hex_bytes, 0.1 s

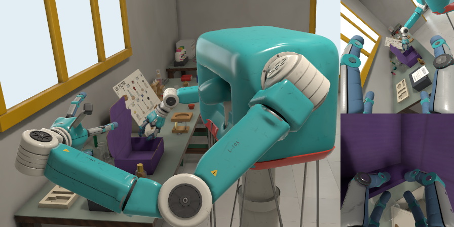R -159 606 1564, -59 80 13, -40 -43 81, 36, tips 0 -24 123, 25 0 123, 0 25 123, -25 0 123. L -229 295 856, 21 12 97, 98 0 -21, 126, tips 0 73 123, 73 0 123, 0 -73 123, -73 0 123. Base. Camera 685, -3 31 95, 100 8 0

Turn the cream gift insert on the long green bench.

86383671E800800800B72800800800800800800800800800800800800800800800800800800000800800800800800800800800800800800800800800800
